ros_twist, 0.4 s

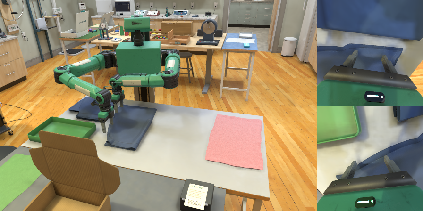R 616 -161 29, 0 -1 -100, -96 27 0, 85. L 382 -132 29, 0 0 -100, -96 27 0, 75. Base. Camera 1886 219 854, -88 -4 -47, -3 100 -3

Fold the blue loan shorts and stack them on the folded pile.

right_twist: {linear: {x: -0.021, y: -0.047, z: 0.015}, angular: {x: 0.00, y: 0.00, z: 0.00}}
right_gripper: {position: 0.085}
left_twist: {linear: {x: -0.010, y: -0.058, z: 0.015}, angular: {x: 0.00, y: 0.00, z: 0.00}}
left_gripper: {position: 0.075}
cmd_vel: {linear: {x: 0.000, y: 0.000}, angular: {z: 0.000}}
